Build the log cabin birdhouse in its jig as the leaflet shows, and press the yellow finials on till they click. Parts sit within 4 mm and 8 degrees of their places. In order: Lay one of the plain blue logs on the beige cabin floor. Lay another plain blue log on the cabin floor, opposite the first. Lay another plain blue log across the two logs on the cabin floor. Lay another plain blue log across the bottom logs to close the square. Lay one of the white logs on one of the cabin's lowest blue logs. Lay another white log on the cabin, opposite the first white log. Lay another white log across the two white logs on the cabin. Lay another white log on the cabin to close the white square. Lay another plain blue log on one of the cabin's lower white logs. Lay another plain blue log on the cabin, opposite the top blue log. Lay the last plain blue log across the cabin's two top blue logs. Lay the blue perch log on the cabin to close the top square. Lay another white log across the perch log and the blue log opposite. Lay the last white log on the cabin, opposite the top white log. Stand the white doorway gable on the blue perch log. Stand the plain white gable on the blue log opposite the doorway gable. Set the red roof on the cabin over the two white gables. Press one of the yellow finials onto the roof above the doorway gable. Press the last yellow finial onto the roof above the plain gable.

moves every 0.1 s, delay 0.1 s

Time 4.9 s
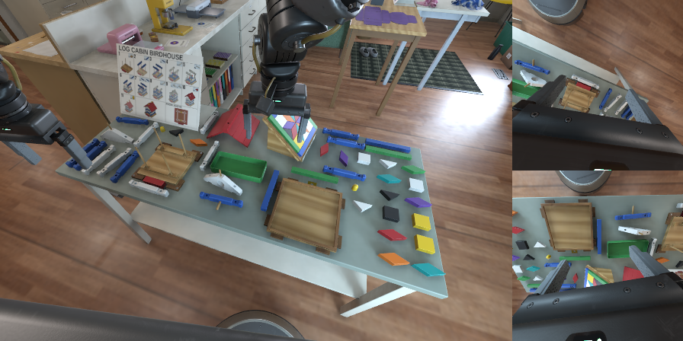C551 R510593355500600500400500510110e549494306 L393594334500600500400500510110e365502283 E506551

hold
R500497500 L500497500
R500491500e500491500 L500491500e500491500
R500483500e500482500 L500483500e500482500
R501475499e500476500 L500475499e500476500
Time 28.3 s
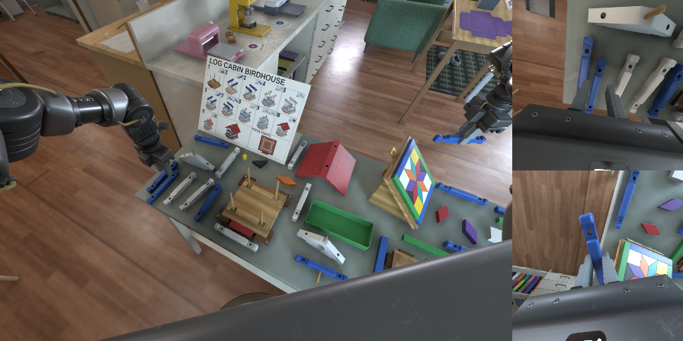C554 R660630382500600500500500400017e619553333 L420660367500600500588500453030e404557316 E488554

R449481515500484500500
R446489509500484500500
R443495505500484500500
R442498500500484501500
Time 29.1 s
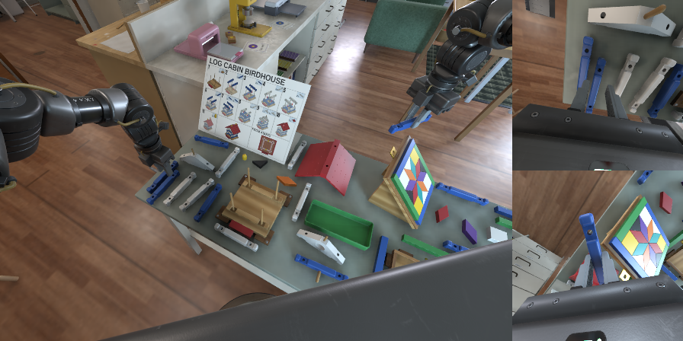C554 R620622388501600500540500409017e622538329 L420660367500600500588500453030e404557317 E488554

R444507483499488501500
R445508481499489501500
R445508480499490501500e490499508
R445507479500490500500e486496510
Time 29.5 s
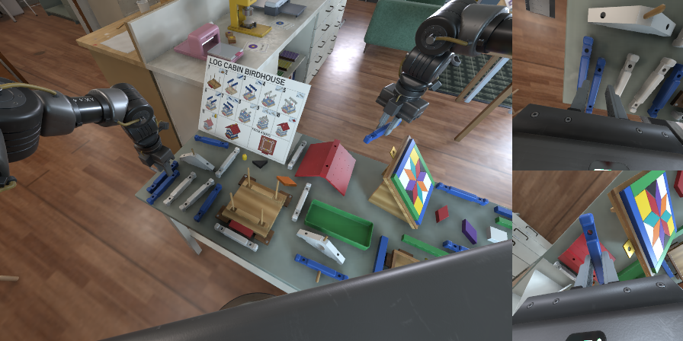C554 R598624382500600500556500417017e622538329 L420660367500600500588500453030e404557317 E488554

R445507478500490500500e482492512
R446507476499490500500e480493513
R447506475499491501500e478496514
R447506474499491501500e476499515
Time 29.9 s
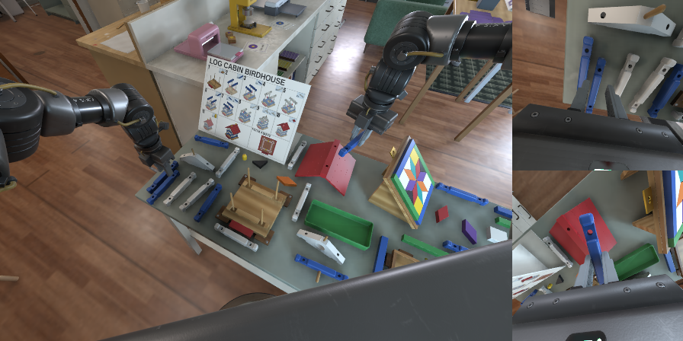C554 R574627372501600501568500427017e615536334 L420660367500600500588500453030e404557317 E488554

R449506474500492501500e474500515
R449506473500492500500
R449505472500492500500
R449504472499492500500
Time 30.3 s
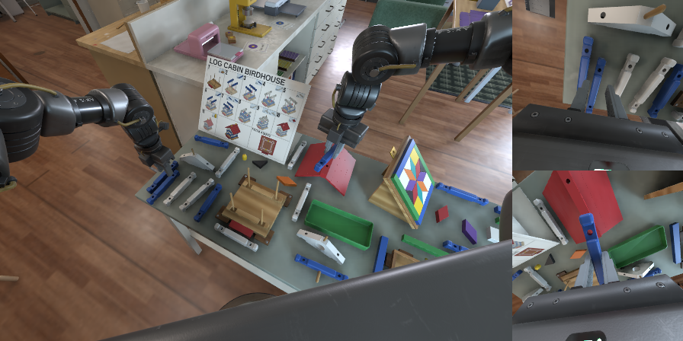C554 R553629362500600501576500435017e604536340 L420660367500600500588500453030e404557317 E488554

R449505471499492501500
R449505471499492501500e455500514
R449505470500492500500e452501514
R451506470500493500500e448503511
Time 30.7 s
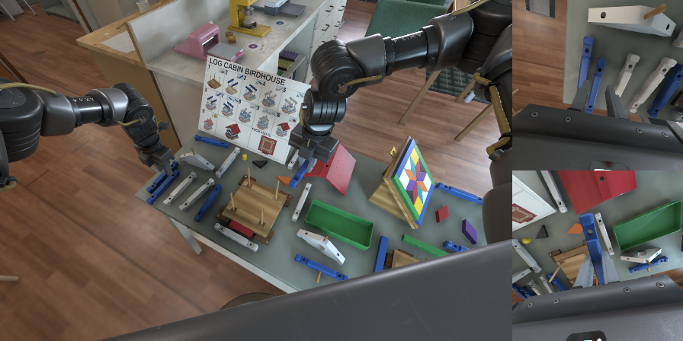C554 R535631351500600500582500443017e588537346 L420660367500600500588500453030e404557317 E488554

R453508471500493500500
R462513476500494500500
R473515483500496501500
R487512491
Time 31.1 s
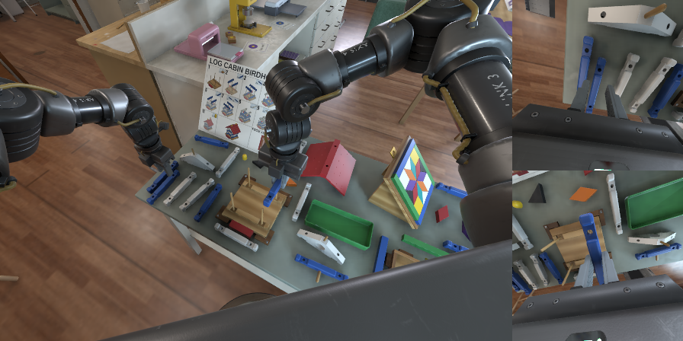C554 R516634340500600500587500451017e567539350 L420660367500600500588500453030e404557317 E488554

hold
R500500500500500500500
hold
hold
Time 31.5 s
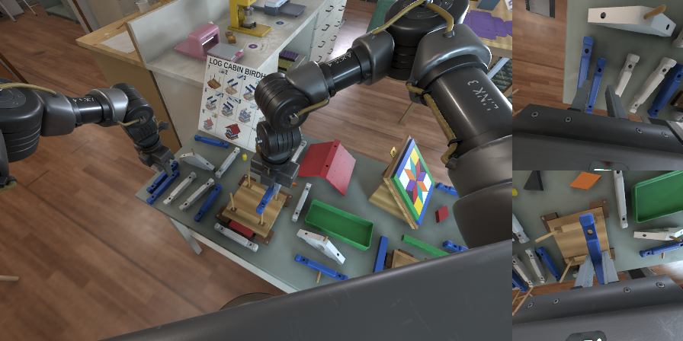C554 R511638336500600500588500453017e563542350 L420660367500600500588500453030e404557317 E488554

R500505500
R501510501 L499500499500500500495
R502514501 L497500494
R501515500 L495500489
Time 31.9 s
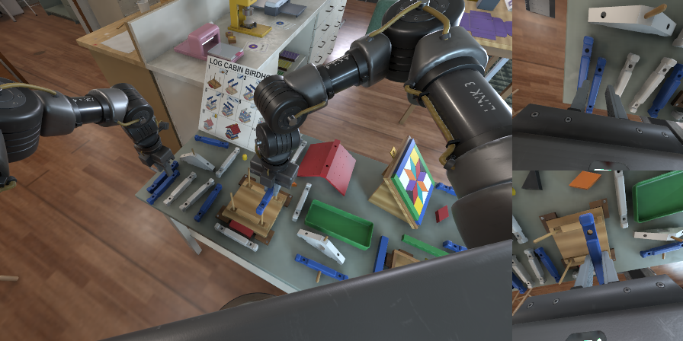C554 R511639336500600500588500453017e563543350 L420660367500600500588500453030e404557317 E488554

R500521499500501500500 L493500487
R499527499 L493501488
R500533500 L495507492
R500536501 L498516497
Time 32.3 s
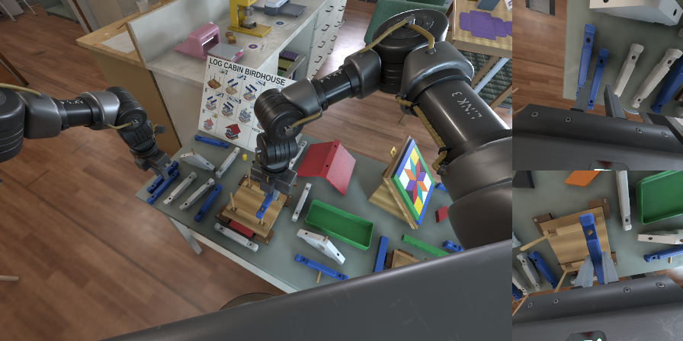C554 R511648337500600500588500453017e563550351 L418660363500600500588500453025e399556315 E488554

R501537500e495526499 L500524500e503524499
R501536500 L500527500e504528499
R500530500 L500525499e505525500
R499523499 L500520499
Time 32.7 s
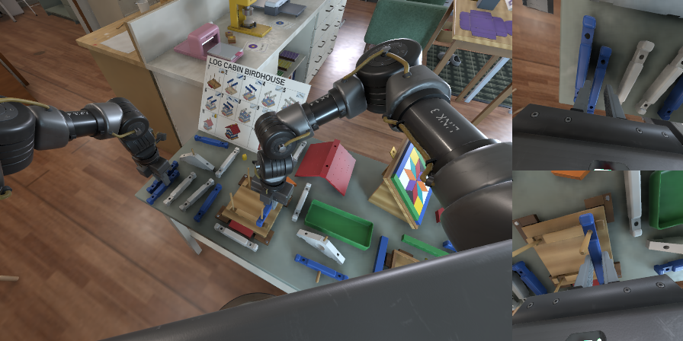C554 R511663337500600500588500453017e560561350 L417668362500600500588500453025e399563314 E488554

R500512500 L500511500
L500503501
R500500500
hold
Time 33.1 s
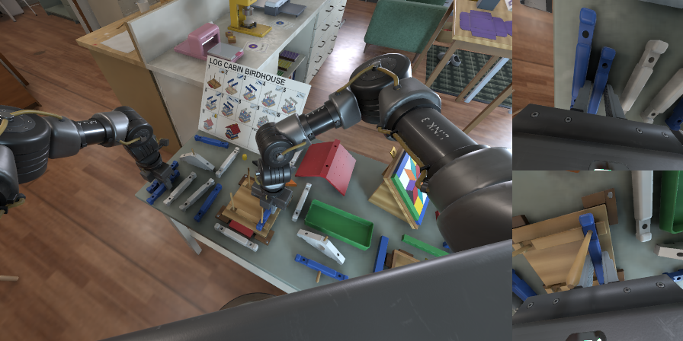C554 R511669337500600500588500453017e560566350 L417673362500600500588500453025e401568314 E488554

hold
R500500500500500500513 L500500500500500501484
hold
L500500500500500500500
hold
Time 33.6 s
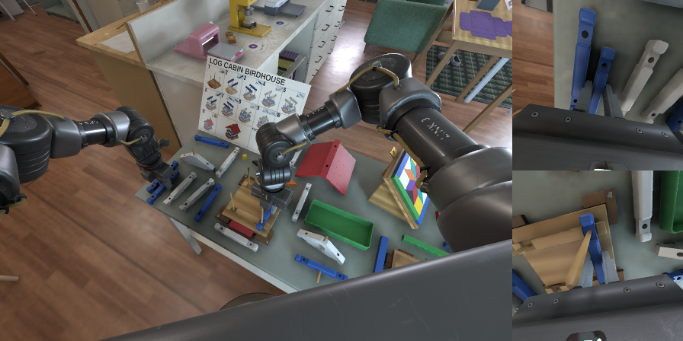C554 R511669337500600500588500453025e560566350 L418674362499600500588500453018e401568314 E488554

hold
hold
R500491500 L500492500
R500476500 L501478500
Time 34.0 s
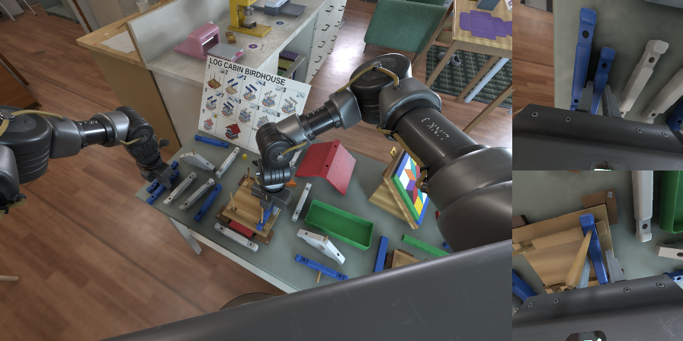C554 R511669337500600500588500453030e560566350 L417674362500600500588500453017e401568314 E488554

R500460500 L506464499
R501448499 L515456496
R503443501e507454501 L528459494e498481502
R507444504500502500500 L541468493e511481506
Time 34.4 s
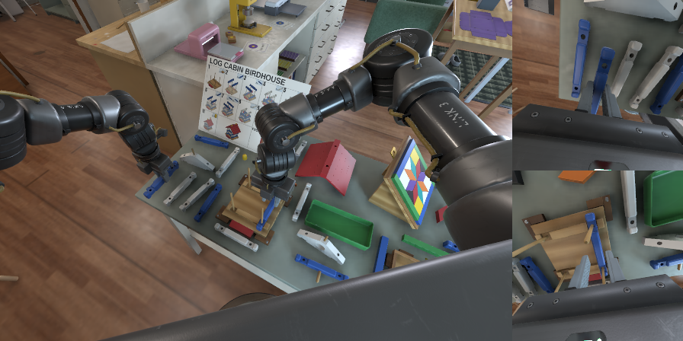C554 R511652337500600500588500453030e562556351 L422659361500600501588500453017e398559314 E488554

R518456512500505499500 L549478492e522482510
R534473522500509500500 L553480492
R548487528499513500500 L553480491
R553492529499515500500 L553480491
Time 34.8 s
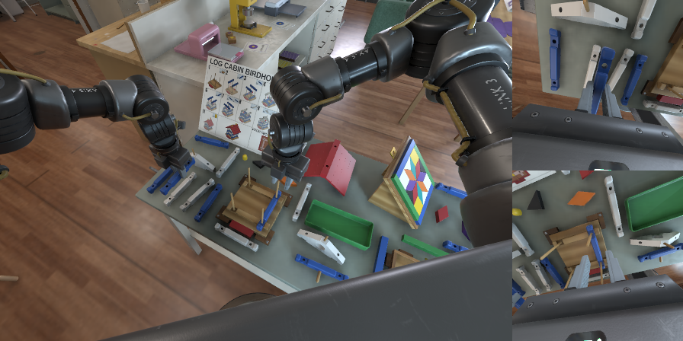C554 R520637343500600501584501445030e572541350 L441650358500600500588500453017e404552317 E488554

R552491528500514500500 L552480492
R552490526500514500500 L552480491
R553490524500514500500e546493482 L551480491
R554490523500515499500 L551480491
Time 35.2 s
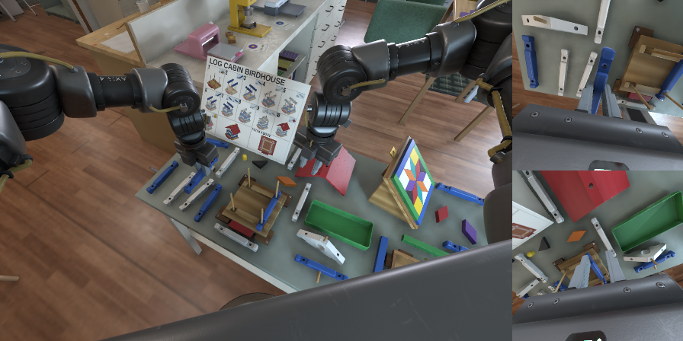C554 R538634353499600500573500432030e593539345 L459643355500600500588500453017e416548320 E488554

R555490521500515499500 L552481491e542486504
R556490519500515500500 L553484491e546484502
R556490517500515500500 L546493492e541489500
R557491514500516500500 L533507494e529505500
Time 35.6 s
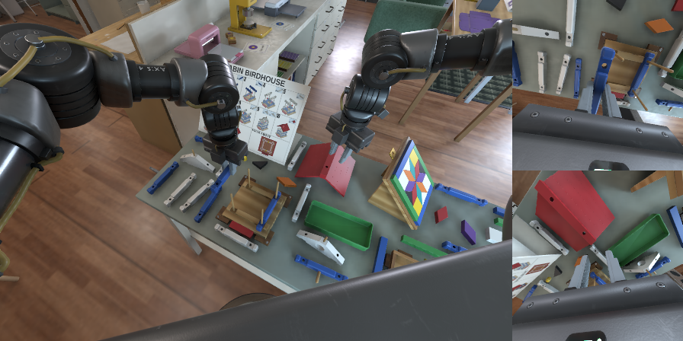C554 R563630362499600500555500417030e610537337 L482636352500600500588500453017e432544322 E488554

R556489513501516499500 L518512497e518509500
R555489511501515499500 L506509499e508506500
R556491508500515499500 Le501501500
R558493506500516500500
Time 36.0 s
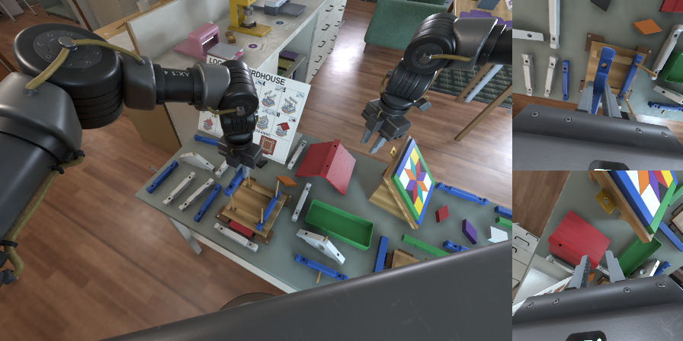C554 R586625367499600500536500407030e624536327 L489638351500600500588500453017e441544322 E488554

R559497504500516499500 L500499499
R560500502500516499500
R559502499500515499500
R559505497500515500500e518506479
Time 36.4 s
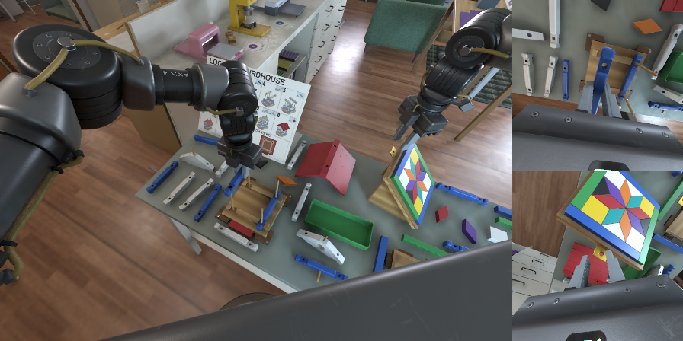C554 R606624369500600500517500401030e633539318 L489638351500600500588500453017e440544322 E488554

R556510495500515500500e515508482
R554517494500514499500e513510484
R552524492500514499500e510513488
R551529491500513499500e509514489
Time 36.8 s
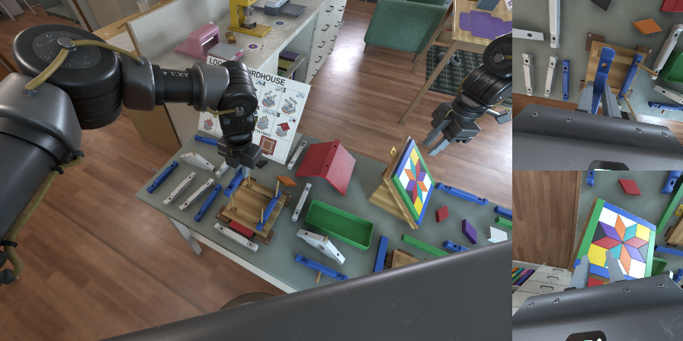C554 R632629367499600500494500400030e640542311 L489638351500600500588500453017e440544322 E488554

R549532489500513499500e507515492
R548532488500512499500e505516495
R548531487501512499500e504518495
R548530486501512500500e503520498
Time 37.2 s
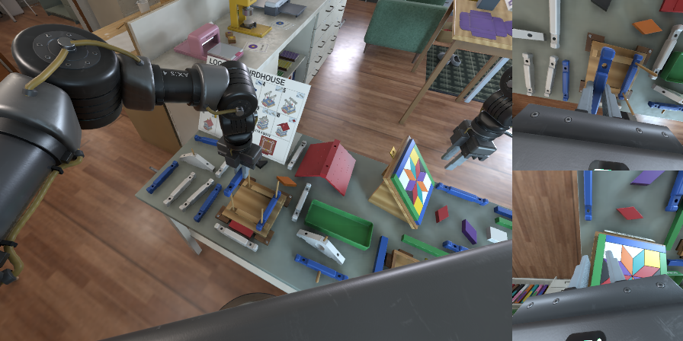C554 R652642363500600499477499403030e642548308 L489638351500600500588500453017e440544322 E488554

R548530484501513500500e501523499
R547530483500513499500
R543528483500511499500
R535523486500509499500
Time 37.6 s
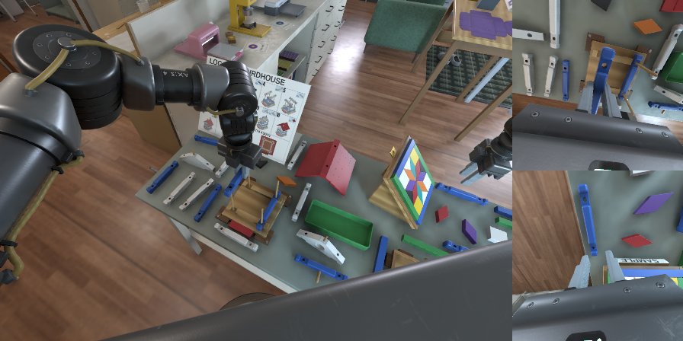C554 R671654357500600500460499408030e642557308 L489638351500600500588500453017e440544322 E488554

R524515490501506500500
R512507495
hold
R499499500500500499500
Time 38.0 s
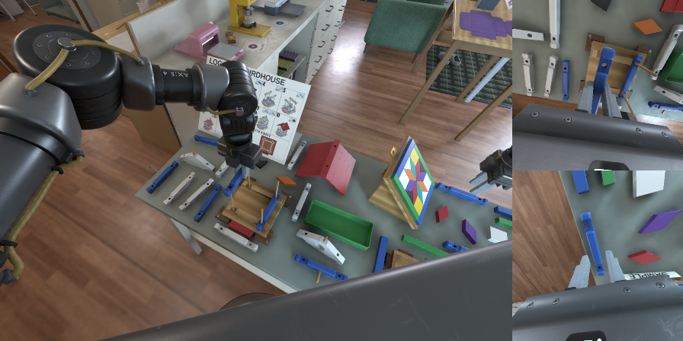C554 R680660353499600500453500412030e640564311 L489639351500600500588500453017e440544322 E488554

hold
hold
L499501499
L498502498
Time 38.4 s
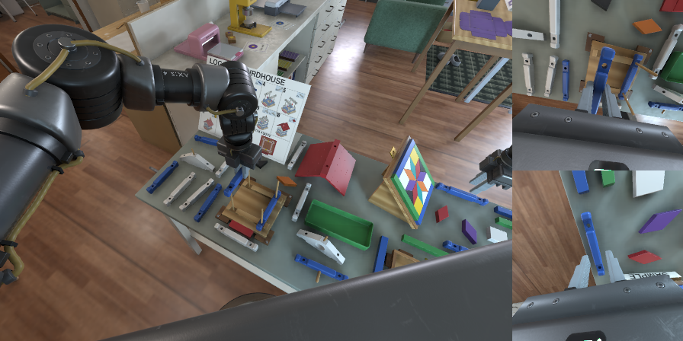C554 R680660353500600500453500412030e640564310 L489639351500600500588500453017e440544322 E488554

L498506498
L499510499
L500513500
L500515500
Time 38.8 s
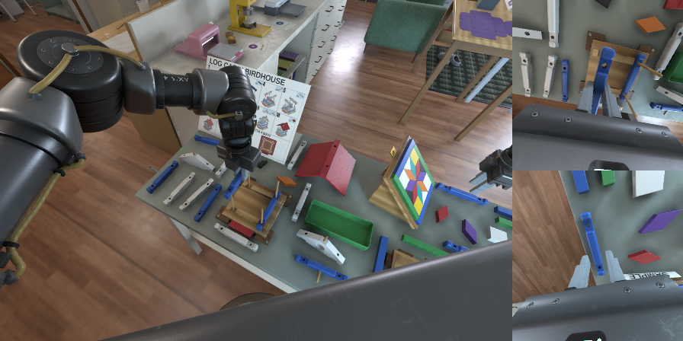C554 R680659353500600500453500412030e640564311 L488641350500600500588500453017e440546322 E488554

L500522500
R500501500 L500528500500499500500
R503507502 L500534499
R505515504 L500535500500500500500
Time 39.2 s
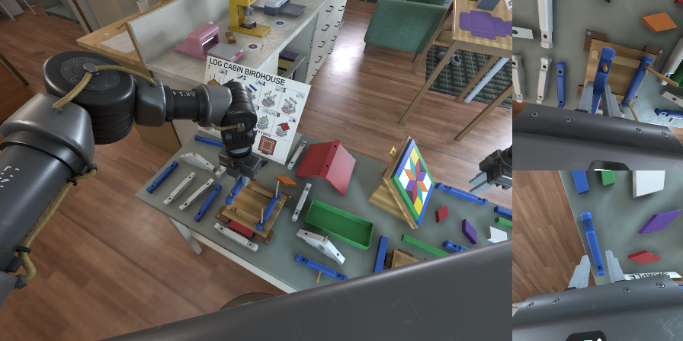C554 R680660354500600500453500412030e640564311 L488651350500600500588500453017e441552322 E488554

R505524504 L499536500
R502528502 L500535500
R500526500 L500529500
R500519499 L500521499
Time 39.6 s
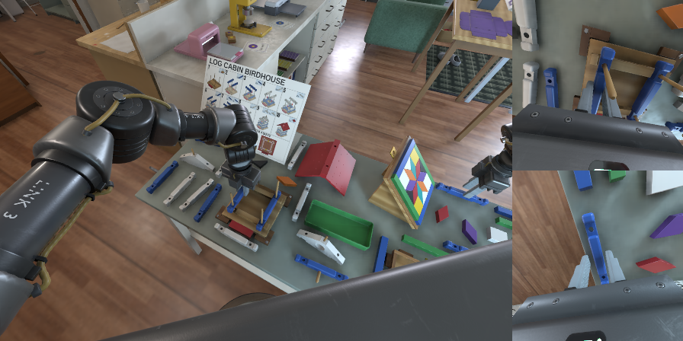C554 R681669354500600500453500412030e634574315 L488665350500600499588500453017e444563321 E488554

R500511499 L499512499
hold
hold
hold
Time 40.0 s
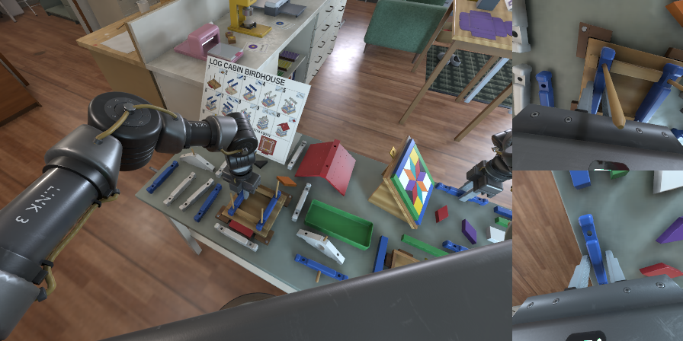C554 R681674355500600500453500412030e631580316 L488669350499600500588500453017e446567321 E488554

R500499501500500500479 L500501500500500500513
hold
hold
hold
hold
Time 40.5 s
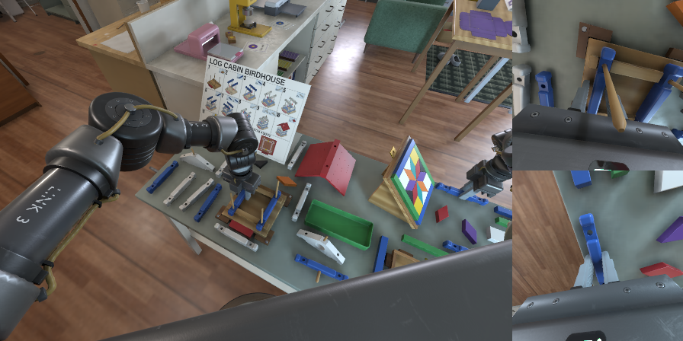C554 R681673355500600500453500412017e631580316 L488670350499600500588500453030e446567321 E488554

R500500499
R500491499 L500493500
R500476500 L499481500
R496461503 L494469499
R488453507 L484462498500499500500
